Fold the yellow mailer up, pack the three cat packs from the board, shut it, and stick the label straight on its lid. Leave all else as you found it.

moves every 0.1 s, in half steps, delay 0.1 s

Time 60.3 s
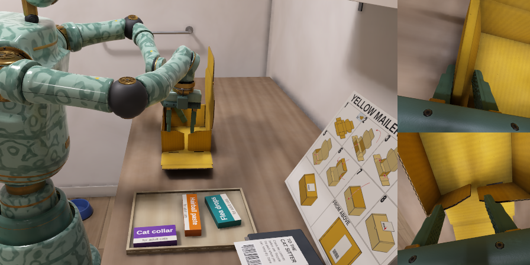C523 R485614521494600500600506503061e457566457 L488627575546589499503497400027e435552638

L501510522506500501490
L500510516506500501490
L502510512507500503490
L502510512507500503491
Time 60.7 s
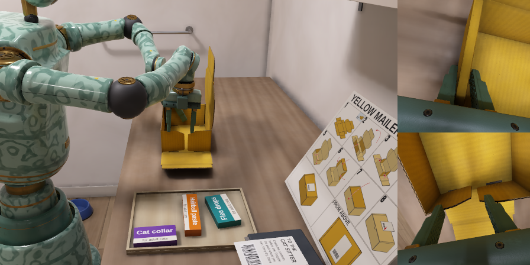C523 R485614521494600500600506503061e457566457 L488626577546589499502498400019e434552639

L501510510504500501492
L501510510504498501492
L501510508504500501494
L501510504504500501495
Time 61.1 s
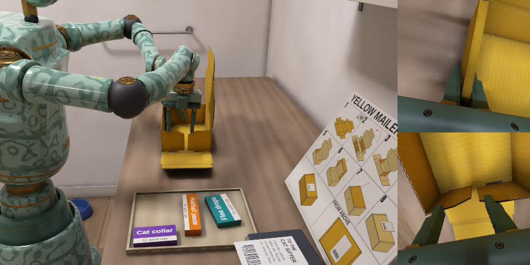C523 R485614521494600500600506503061e457566457 L488626578546589500503498400010e434552640

R500512500 L501510504502500502495
R500496500 L500512502502500502495
R501478494 L502512498
R509466462
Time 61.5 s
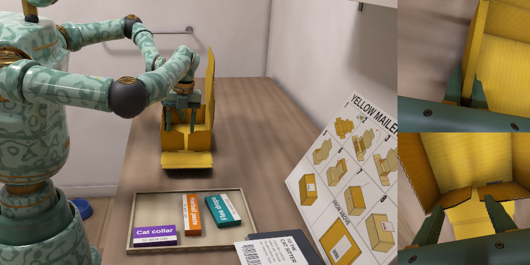C523 R485614521494600499600506503061e458566457 L488627578546589501503500400009e434552639

R512468429
R514478415502504500500
R512484419503512504490
R509494436505528509500
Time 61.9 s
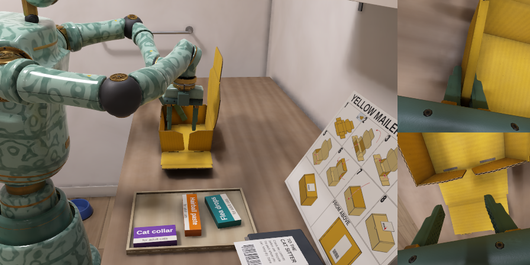C523 R487607508494600500600506502061e455562446 L488627578546589501503500400009e434552639

R505502455508544513482e482506460
R504508461510552515500
R506510461512554514491
R504510461512554514500
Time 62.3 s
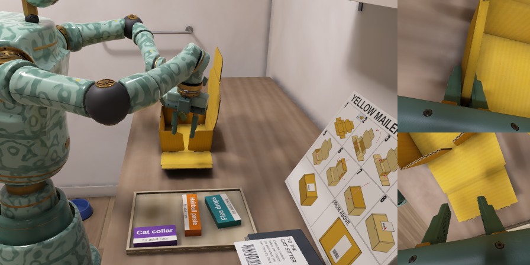C523 R488607496487599510595515473042e450562435 L488627578546589501503500400009e434552639

R502512461511552517491
R504512461511552517500
R504512461512554514491
R502512461512552514500
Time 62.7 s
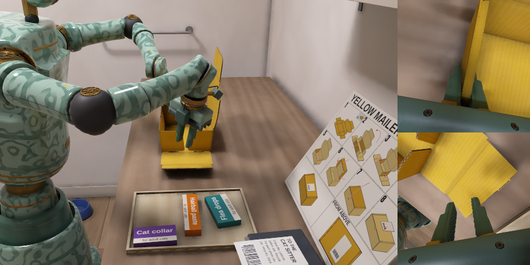C523 R489609488483595525574529440024e444564427 L488627578546589501503500400009e434552639

R502514461510552515493
R505514463510552515500
R503518465512552514494
R502528473510550513500
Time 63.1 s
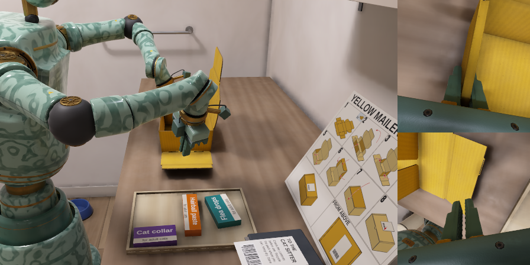C523 R489612479486591540541542419006e437566418 L488627578546589501503500400009e434552639

R502544486507546509500
R501564506505536505500
R500574524502526502500
R500554530500514500500
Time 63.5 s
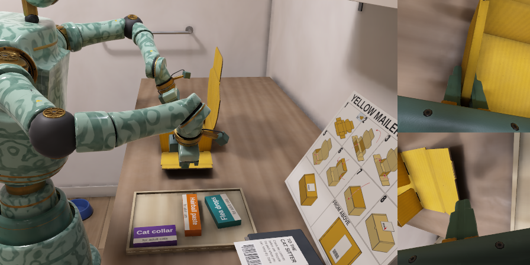C523 R490622476495587549508550414000e430570413 L488627578546589501503500400009e434552639

R500522528
R500496524502500500500
R500480524504500499500
R499470522
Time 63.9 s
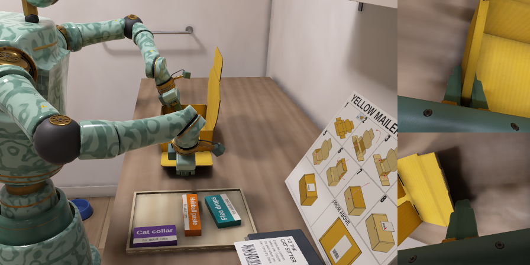C523 R490628482498586550502550414000e432573414 L488627578546589501503500400009e434552639

R500468524502500500510
R501468532504500499500
R500470540510500501514
R500476542518500501500
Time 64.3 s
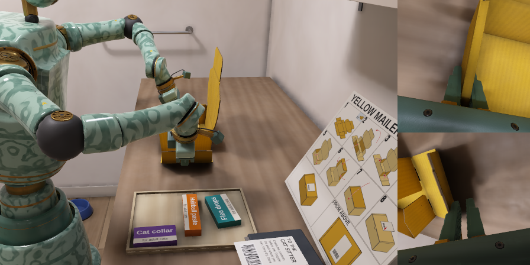C523 R489621488498585552503552415010e433571415 L488627578546589501503500400009e434552639

R500482538522500501500
R502492524516500502500
hold
hold
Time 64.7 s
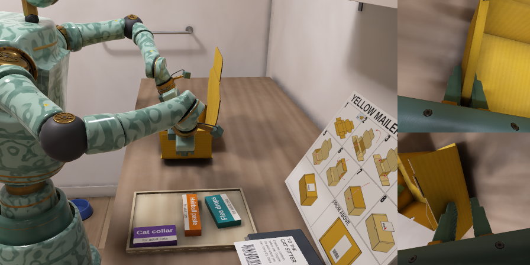C523 R489617495498578563502563422021e434573416 L488627578546589501503500400009e434552639

hold
R499508518512500500516
R499516536522500501536
R499524547520500501500
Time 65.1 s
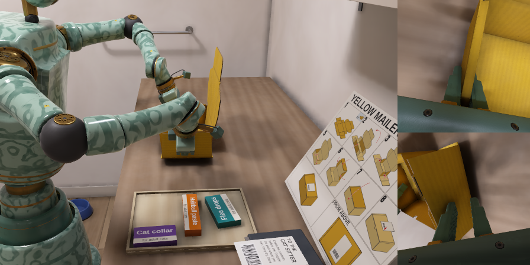C523 R489617497498575566502566425023e433574416 L488627578546589501503500400009e434552639

R497524551510500501519 L500512500
R497512549504500499500
R498496543500500500500
R501484534492500499500e523482519
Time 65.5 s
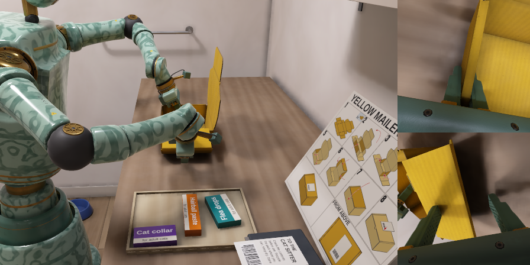C523 R489621507498568574502574432073e435580420 L488627578546589501503500400009e434552639

R500476528486500500493e525470519
R500470528488502498500e523472517
R499472533489506494495
R499482536486508490500
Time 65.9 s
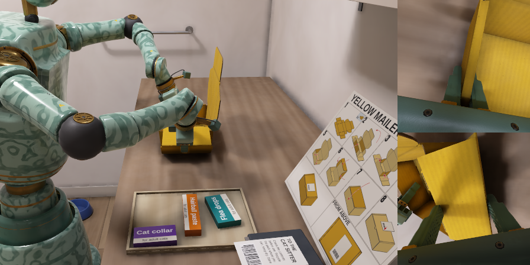C523 R489616514499573569502569427066e440575424 L488627578546589501503500400009e434552639

R500492538482508489503
R500500540484508488500
R500504538486510486505
R501504534483510484500
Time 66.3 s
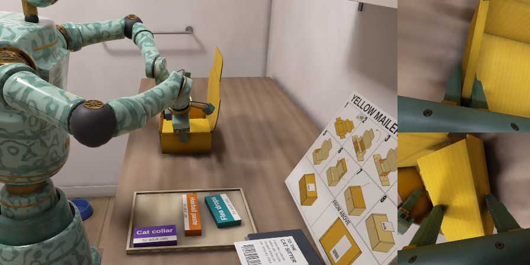C523 R488613522509580559503559419065e445570429 L488627578546589501503500400009e434552639

R500504528480510485500
R499510520467508485500
R498516516455506484500
R500522512451504483500
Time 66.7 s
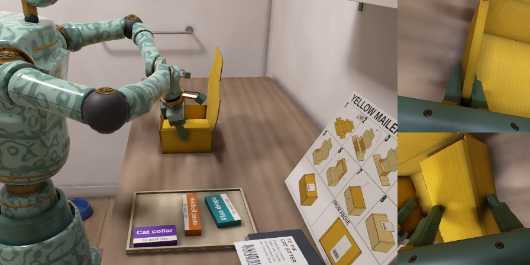C523 R488614527521586546503546411071e451565437 L488627578546589501503500400009e434552639

R501528508455504482493
R502534502469502482500
R500538498483500484486
R499552490490500487500
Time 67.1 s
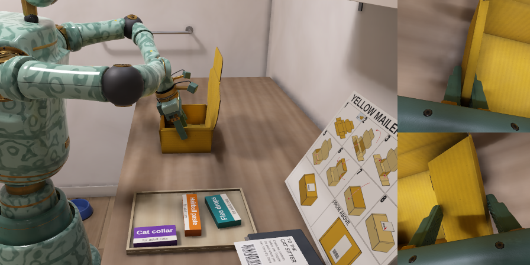C523 R488618528537592511503510401067e457557452 L488627578546589501503500400009e434552639

R504502501500500500500 L504504501500500500500
R506504501500500502500
hold
hold
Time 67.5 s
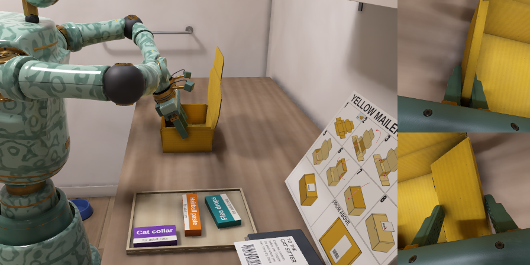C523 R489618528544589510503509400062e457557452 L488627578546589501504500400009e434552639

hold
R496504501499498504506
R497500505512498510500
R499496508527498516500
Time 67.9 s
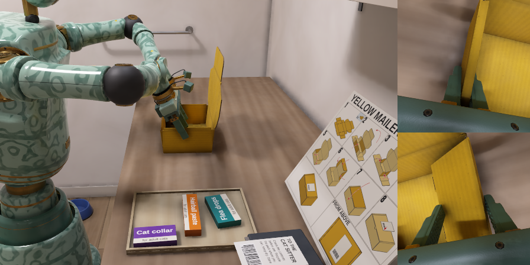C523 R489618528544589510503510401067e457557452 L488627578546589502504500400009e434552639

R501490504537496517500
R501488504537496515500
R501492504524496509500
hold
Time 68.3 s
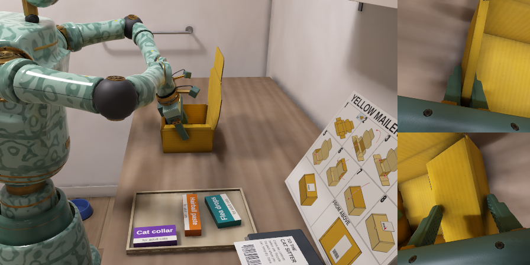C523 R489616528533589531503532405069e453562441 L488627579546589502504500400009e434552639

R499498504
hold
hold
R498504502496500501500
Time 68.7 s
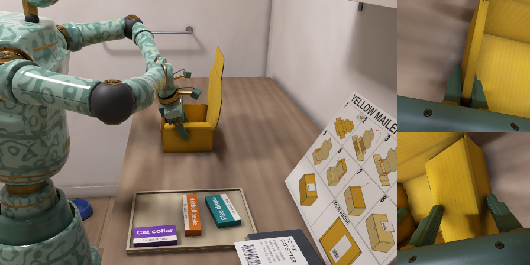C523 R489616528532588534503535406069e452563440 L488627579547589501504500400009e434552639

R498508500490500499500
R500504500492500499503
R500504500498500500503
hold
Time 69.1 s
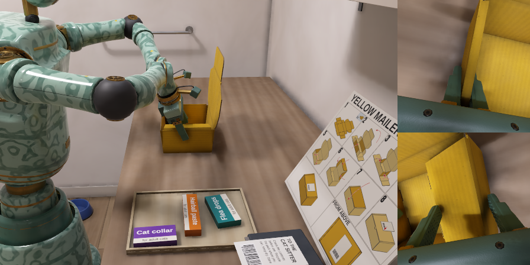C523 R489617528533590529503530405071e453562442 L488627579547588502504500400009e434552639

hold
hold
hold
R500506500488500498500 L501508496500502502500
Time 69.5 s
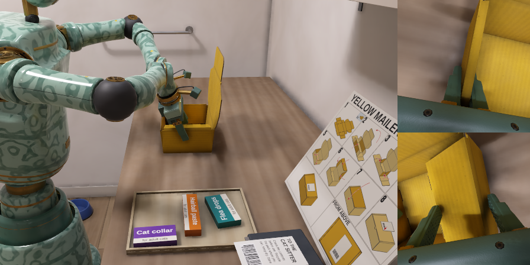C523 R489617528532590530503530405071e453562442 L488627579547588502504500400009e434552639

R500512500475500496497 L501512496501502504500
R500516500473500494500 L502512498501502504500
R502520498476502491494
R503524495480502491500
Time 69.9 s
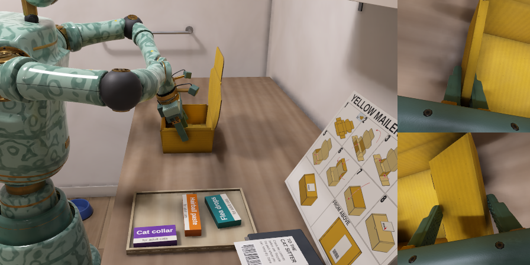C523 R489619527536592514503513401064e456559449 L489627578546589501503500400009e434552639

R501528496484500490490
R501528492488500490492
R501528492493500493490
R502522486493500495489
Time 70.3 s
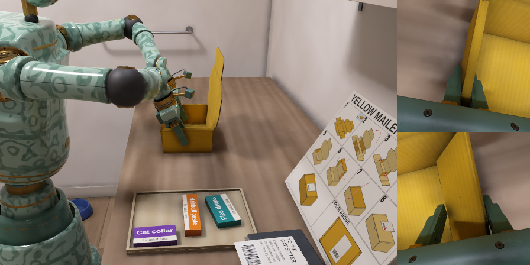C523 R489625526543590503503502400055e457559454 L489627578546589501503500400009e434552639

R500514486494500499475
R502510486 L500512498
R501510490500500500490
R501508490500500500490
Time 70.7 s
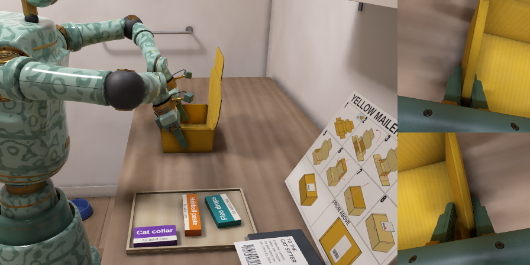C523 R490627522544590501503499400023e457560453 L489627578546589501503500400009e434552639

R501506492498500500490
R501504494496500501491
R501502496496500501493
R500502498498502500494
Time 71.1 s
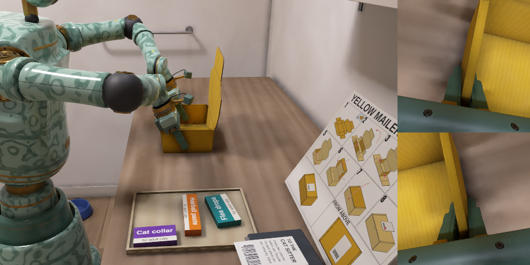C523 R490628521545589501504500400011e456561451 L489627578546589501503500400009e434552639

R500502500498502500494
R500502502496500501495
R500502502496500501495
hold
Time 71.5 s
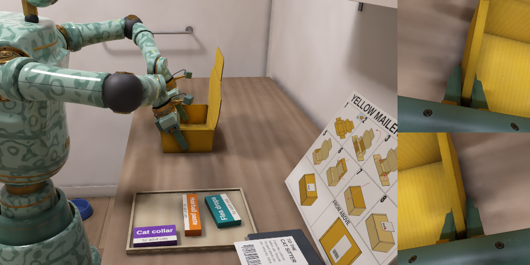C523 R490628521545589501504499400008e456561451 L489627578546589501503500400009e434552639

hold
hold
hold
R501502496 L498512500
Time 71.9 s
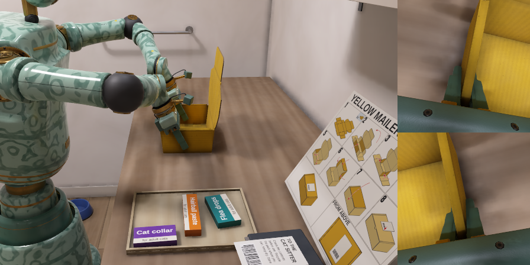C523 R490628521545589501504500400008e456561451 L489627578546589501503500400009e434552639

R501502492494500501500 L499512506505502503500
R501502490492500501500 L497512509507502503500
R502502488490502499510 L497512509509500503510
R502502486488502500507 L498512510510500502507
R501502490486500500508 L501504508510500501500
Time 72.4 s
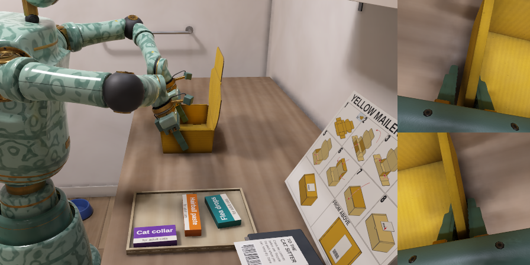C523 R490628520545589499503497400019e456561451 L489628579545589503503503400019e434553639

R501502492486500500500 L501502510512500500503
R501504492486500500503 L502504512514500500506
R503508491485500496500 L503510510516500498500
R503512493485500494503 L503514508516500496503
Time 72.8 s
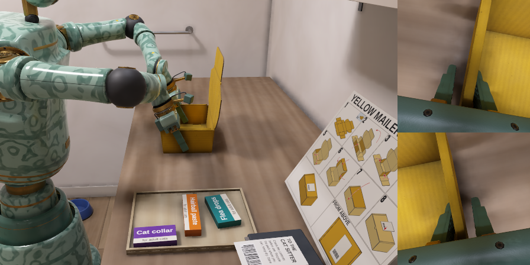C523 R490628518545589491504489401025e457559454 L489628580545589510502510401025e436552636

R505518493485500492500 L505518509515500494500
R505520495485500492500 L505520507515500494500
R505518495489500494500 L505522507
hold
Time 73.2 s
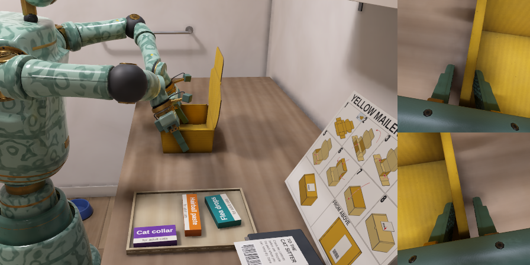C523 R490628518548587485504480402029e458558458 L489628580548586516501518402029e438551633

R505518495495502495500 L505522507507496495500
hold
hold
hold
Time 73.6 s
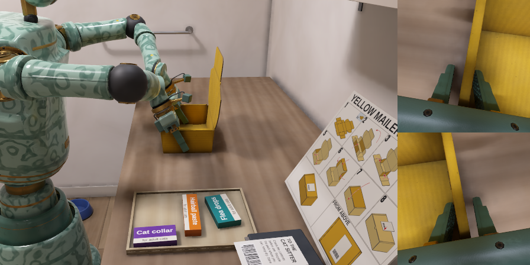C523 R490628518548586485505480402029e458558459 L489628580548586516501518402029e438551633

hold
hold
R505520495 L505524507
R506524497495502495503 L505526505505498495503
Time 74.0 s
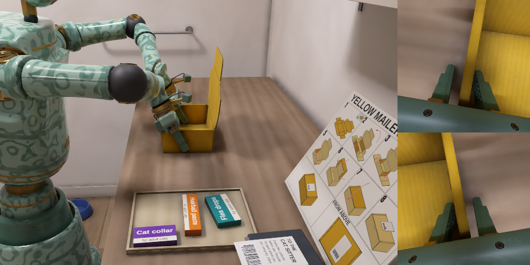C523 R490628518548586485505480402029e458558459 L489628580548586516501518402029e438551633

hold
hold
L505526505505496495500
hold
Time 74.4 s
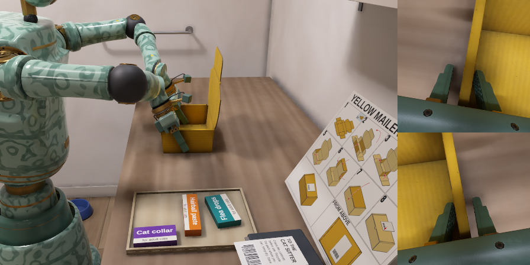C523 R490629518548586485505480402028e458559459 L489629580547586517501519402032e438551632

hold
hold
hold
hold
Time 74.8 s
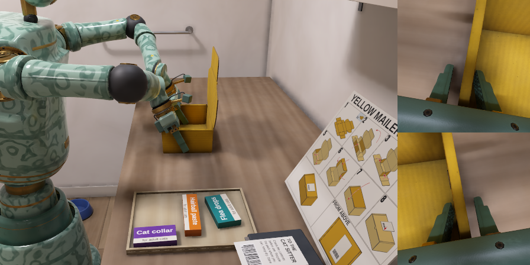C523 R490629518548586484505479402032e458559459 L489629581547586517501519402032e438551632

R506522497497502494508 L505524505503498493508
R506524497 L505526505
hold
hold
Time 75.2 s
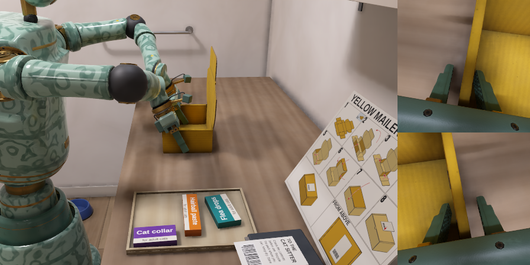C523 R490629518547587484505479402040e458559459 L489629581547586517501519402032e438551632

hold
hold
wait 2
R506508499501502494500 L506512501499498496500
R505494503505502495500 L504498497495498497500
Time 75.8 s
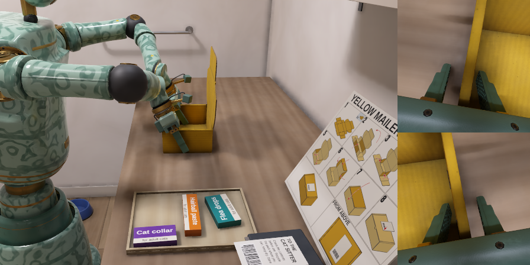C523 R490629518547587484505479402040e458559459 L489629581547586517501519402040e438551632

R503486508514502500500 L503488493488496498500
R500482512521502505500 L502484488480496501500
R497488509515502504500 L499488492486498500500
R498496502
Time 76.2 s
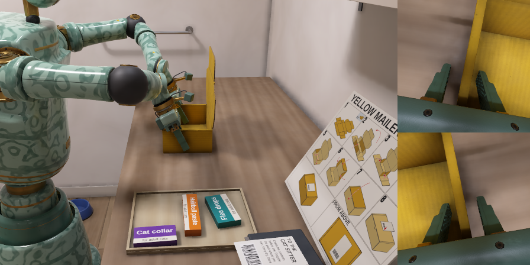C523 R490626520544589492504489401040e458558455 L489627579545589510503509400040e437551635

L500500500498500500500
hold
hold
hold
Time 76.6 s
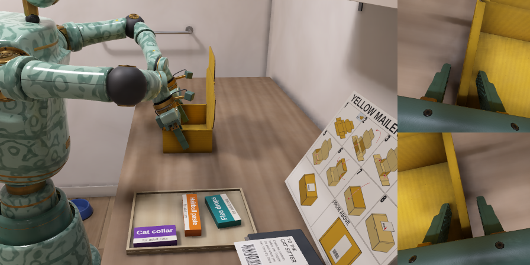C523 R490626520544589494503491400040e457558454 L489626579545589507503507400040e436551636

hold
R498504500 L500504500
hold
hold
L498502500
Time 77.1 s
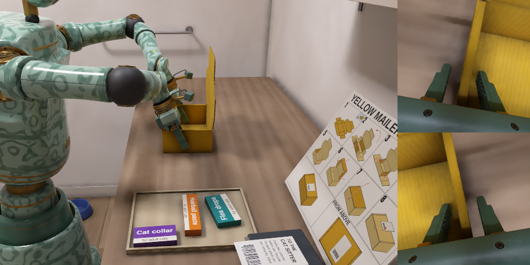C523 R490626520544589494503491400040e457558454 L489627579545589507503507400040e436551636

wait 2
R496460501504500516503 L498462498496500513503
R494420499508500529505 L494422499492500527505
R492412485507494533500 L492408503491504532500
R493426467503486532500 L494416513493512531500
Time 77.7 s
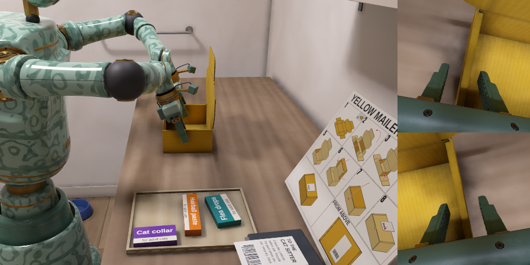C523 R489617520534594497504495400045e457553452 L488618579536593505502504400045e435546637

R497446440498472527500 L499432535500530526500
R499466415493460521500 L502444554507546519500
R502478405490454518500 L503448560509554517500
R508486404490452516503 L502450556509554517506
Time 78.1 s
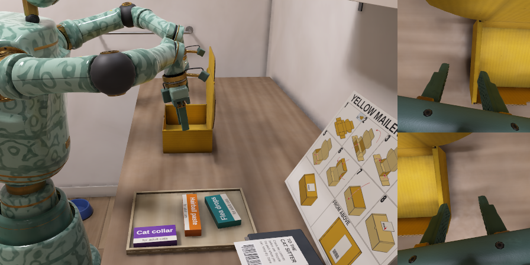C523 R488605508515599500525496403045e452548441 L488603586517598499480503402045e431540640

R515494409492452511500 L505456544506554513500
R520502414495450507504 L507462531505556509509
R524508418497450505500 L506466523505556505500
R528510419496450503503 L507466517503556504508
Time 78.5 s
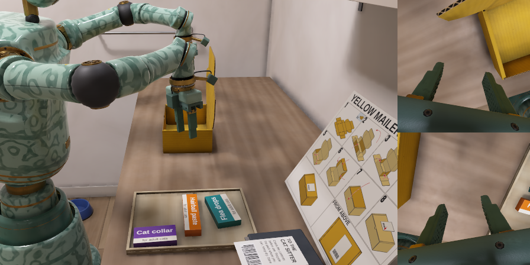C523 R491603488507600499559495420052e446551429 L489593596507600499441504419060e429539642

R531512421496450503500 L508466515503556506500
R531514421498450502503 L508466513503556506508
R531514421498450502500 L508466511503556504500
R531512421496450503503 L508464511503556504509
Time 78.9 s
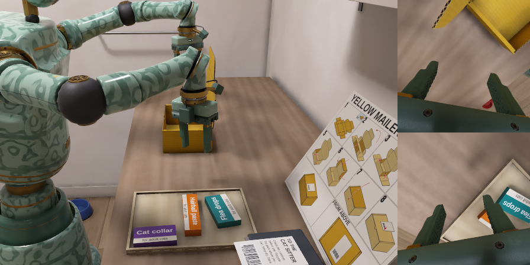C523 R498606470505600500585496448058e441557422 L491585600503600499412502452076e430539641

R531512423496450503500 L508464513503556504500
R531512421498450502504 L508468511503552504500
R531512421498450502500 L505480507502532502500
R531512423496450503503 L500494502
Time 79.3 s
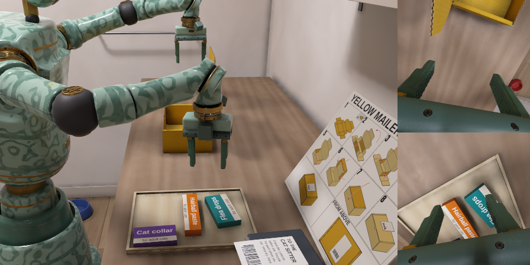C523 R505609452503600501599497484065e439561420 L493578602500600500400500493085e432538638

R531512423496450503500
R530512427498452500500 L498500500500500500500
R518508457500470500500
hold
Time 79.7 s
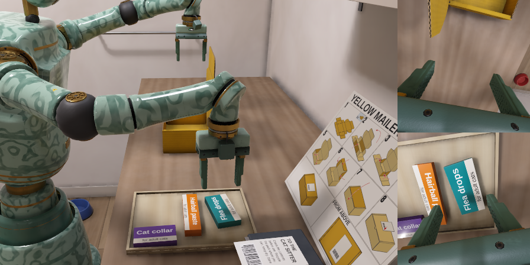C523 R512611435501600500598499521068e441564422 L493577603500600500400500498085e432538638

hold
hold
hold
hold
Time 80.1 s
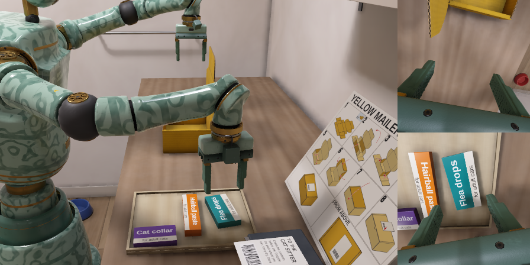C523 R513612433501600500597499525068e441565422 L493577603500600500400500498085e432538638

R500496500 L500498500
R500494500
L498498500
L498498500
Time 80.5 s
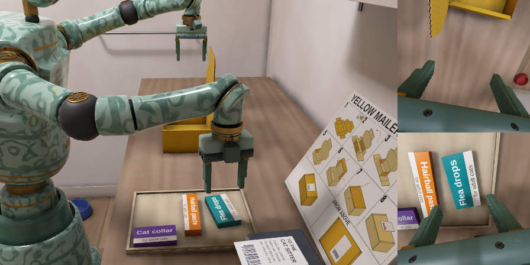C523 R513611433501600500597499525068e441564422 L493577602500600501400500498085e432538638

hold
hold
R498536512
R497572521
R498576516
